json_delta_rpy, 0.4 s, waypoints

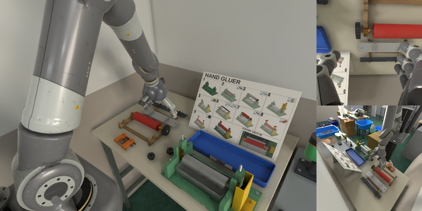R 594 108 1003, 28 5 -96, 9 99 8, 136, tips 0 -81 176, 30 78 178, 0 78 178, -30 78 178. Base. Camera 16 -368 1518, 64 54 -55, 59 -80 -10

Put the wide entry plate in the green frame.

{"arm": {"position": {"x": 69.8, "y": 91.6, "z": -68.2}, "rotation": {"roll": -3.0, "pitch": 15.8, "yaw": -0.1}, "thumb": {"thumb_x": 0.0, "thumb_y": -0.3, "thumb_z": 0.0}, "index": {"index_x": 0.0, "index_y": -0.5, "index_z": -0.3}, "middle": {"middle_x": 0.0, "middle_y": 0.4, "middle_z": -0.1}, "ring": {"ring_x": 0.0, "ring_y": -0.5, "ring_z": 0.0}}}
